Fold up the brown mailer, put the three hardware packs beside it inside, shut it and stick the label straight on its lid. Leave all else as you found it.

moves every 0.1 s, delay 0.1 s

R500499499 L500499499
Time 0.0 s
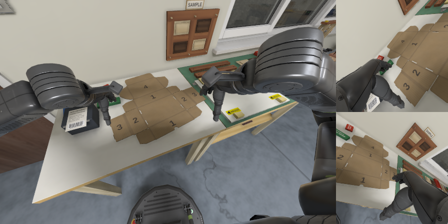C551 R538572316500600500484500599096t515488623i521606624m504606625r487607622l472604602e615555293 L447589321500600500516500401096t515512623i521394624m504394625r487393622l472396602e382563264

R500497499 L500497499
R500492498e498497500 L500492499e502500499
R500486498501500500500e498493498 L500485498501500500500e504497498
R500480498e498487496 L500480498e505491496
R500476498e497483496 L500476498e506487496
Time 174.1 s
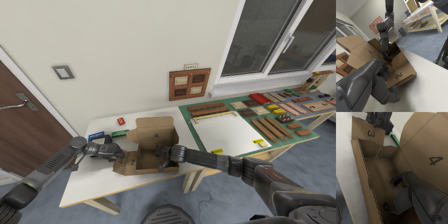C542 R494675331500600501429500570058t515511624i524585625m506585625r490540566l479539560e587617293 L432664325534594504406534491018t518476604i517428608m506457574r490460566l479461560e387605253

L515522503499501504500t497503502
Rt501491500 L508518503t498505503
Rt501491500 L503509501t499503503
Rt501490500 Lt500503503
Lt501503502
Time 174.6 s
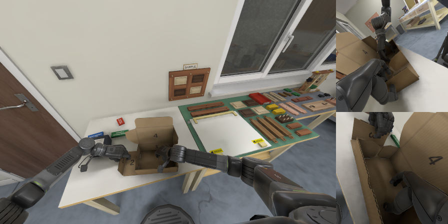C542 R493675331500600501429500570058t515511624i524585625m506585625r490540566l479539560e586617292 L437669326529596504405529492018t515475606i517428608m506457574r490460562l479461560e388607254

Lt502502500
Rt501489500m500500501 L502504500
L506496500498500501500
Rt501489500 L513486500498501502500r500500506
Rt501489500 L521475502498501504500
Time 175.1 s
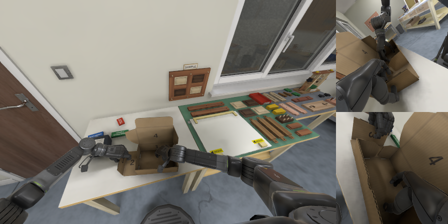C542 R493675330500600500429500570059t515510624i524585625m506584625r490540566l479539560e586617292 L439668325528596503404528492021t516478607i517428608m506457574r490460566l479461560e388607253

L526471502499500506500r500500501
Rm500502501 L531471502499500507500
Rm500503501 L535475502499500506500t500497498
Rt501489499 L539479503499500504500r500500499
Rm500503501 L537485503500500503500m500501498
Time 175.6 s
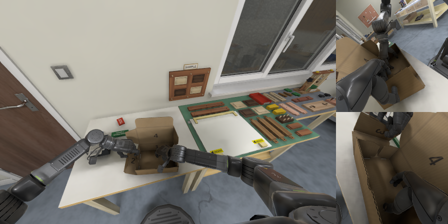C542 R493675330500600500429500570059t515510625i524585625m506583625r490540566l479539560e586617292 L452656326518598501402518492022t517480607i517428608m506456575r490460567l479461560e387603257

L514494501500500504500t500497499r500500499
Rm500503501 L485501499500500506500e493491499
Rt501494500 L462504497t500498499e485487490
Rt500497500m500503502 L452500496500500502500
Rt500500501i500498500 L448494496
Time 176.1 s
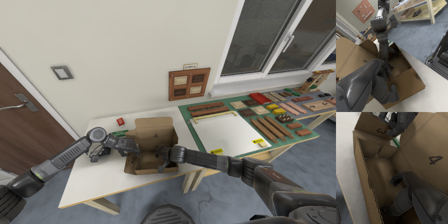C542 R493676330499600501429499570068t516502624i524586625m506585625r490540566l479539560e586617291 L448654326511599501401511492019t517477605i517428608m506456574r490460567l479461560e386601260

Rt500503500 L449488497
Rt500504500 L452483497t500501501
Rt500505500 L453482497t500502501
Rt500507501 L452489493
Rt500507501i499498501 L454498491
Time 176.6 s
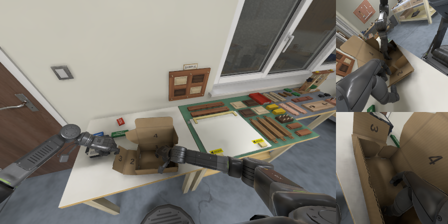C542 R493676330499600501429499570068t516503624i524585625m506586625r490540566l479539560e586617291 L423647323511599502401511492020t517477606i517428608m506456574r490460567l479461560e378593251

Rt499508501 L471502493
Rt499509500 L489501498
Rt500510500m501501502
Rt500511500i500499500
Rt500511500
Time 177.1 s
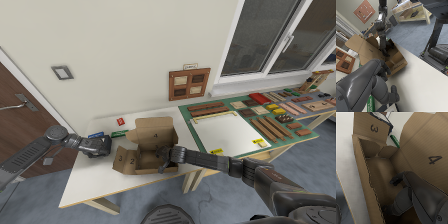C542 R493676330499600501429498570066t515505624i524585626m506586626r490540566l479539560e587617291 L412648321511599501401511492021t517478606i517428608m506456574r490460567l479461560e375591247

Rt499511500m501500501
Ri500499499
Rt500510500m501500501 Lt501502504i499496506m500500505
Lt501510514i500486515m499495523
Ri500501500m500499501 Lt501522517i501474516m499472544
Rt500506500 Lt500530512i507473510m500448544
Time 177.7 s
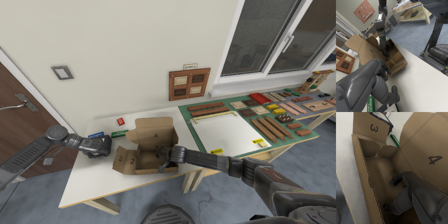C542 R493676330500600501429499570059t515511624i524583625m507586625r490540566l479539560e586617292 L412648321510599501401511492026t517481611i516423615m506457581r490460567l479461560e375591247

Lt500524504i506482502m501448527
Rt500504500 Lt498513500i505495500m501462508
Rm500498501 Lt498505499i502498499m501482500
Rt500503501
L500502501t499497501i501504501m500503500
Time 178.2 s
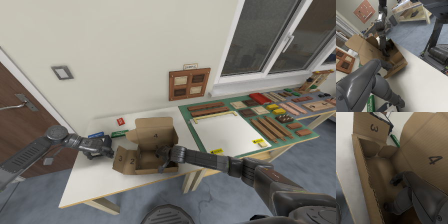C542 R493676330500600501429499570058t515512624i524584625m506586625r490540566l479539560e586617292 L412648321510599501401511492096t516512623i523396625m506396626r490460567l479461560e375591247

Rt500502501 L493513500500500496500t499491501i500510501m500511500
L488525499500500492500t499489501i500516501m500512500
Rt500501500 L493534500500500489500t500489500m500512500
L505534501501500488500t500489500i500504500m500510500e513519507
Rt501500500m501498501 L517527502501500489500t500495500i500504500m500505500
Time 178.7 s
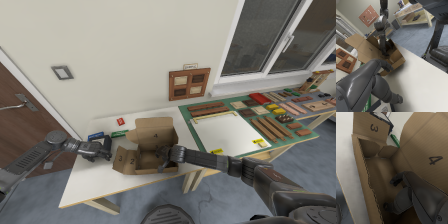C542 R493676330500600500429500570058t515511625i524584625m506585625r490540566l479539560e586617292 L410656320520598502402520492077t515501624i523410625m506407625r490460567l479461560e378595248

L524515503501500492500i500501500m500501500
Rt501500500 L532506504500500494500t500490500i500507500m500504499r500500498l500500499
L537500503500500497500t501477499i500511500m500510499r500500497l500500497
Rt500499500 L538493503500500499500t502466495i499517499m500516497r500500497l501500497
Rt500499501 L536487503t500506500i500497500m500497501r500500501l500500501
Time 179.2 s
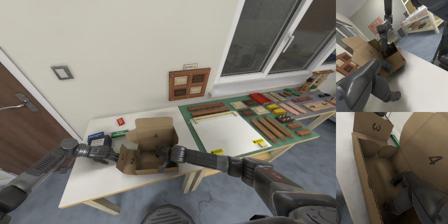C542 R493676330500600501429499570059t515511624i524584625m507585625r490540566l479539560e586617292 L423664321534594503406534492055t515487625i523418626m506416625r490460565l479461559e383603250

L534485503m500491501l500500502
L534487503i501489500m500486502e500499503
Rt500498500m500499501 L534489503m500491501e502500505
Rt500498500 L532492503e504502506
Rt500497500 L532496503i500498500e506504507
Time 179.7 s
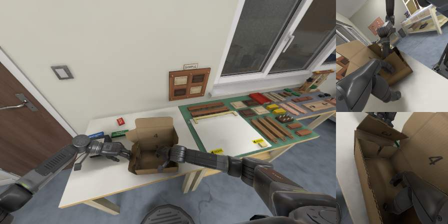C542 R493675330500600501429500570058t515511625i524584625m507585625r490540566l479539560e586617292 L440657323534594503406534492062t515492625i524415625m506413625r490460566l478461559e384603251

Rm499500501 L530499503500500501500i500499500m501497500
L520500502m501498500
Lm501498500
Rt500496500 Lm500499500
hold
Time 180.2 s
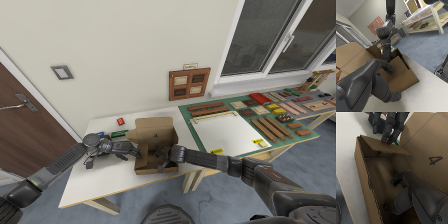C542 R493675330500600501429499570059t515510624i524584625m506584625r490540566l479539560e586617292 L451656324533594503406533492065t515493624i524414625m507412625r490460566l478461559e386604254

Lm500501500
L504502501500500501500t500495500i500506500m500505500
L509504502500500502500t500489500i500512500m500511500
Rm501501501 L513506502499500504500t500489500i500512500m500512500
Rt501495500 L514508502499500506500t500489500i500510500m500512500
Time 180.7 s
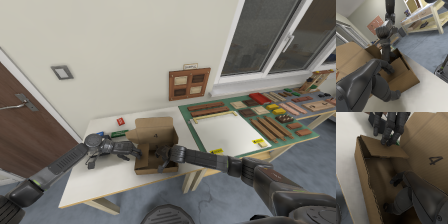C542 R493676330500600501429499570059t515510624i524584625m506584625r490540566l479539560e586617292 L453657324532595503406532492052t515486625i524421625m507418625r490460566l478461559e387605255

Rt501495501 L513509502499500508500t500497500i500505500m500505500
L512509501499500509500t500498500i500503500m500505500
Rm500501502 L510508501499500510500t500499500m500501500
Rt501494500 L507509501500500511500t500494499i500502500m500503499r500500499l500500499
L505508501500500510500t500493499i500503500m500504499r500500498
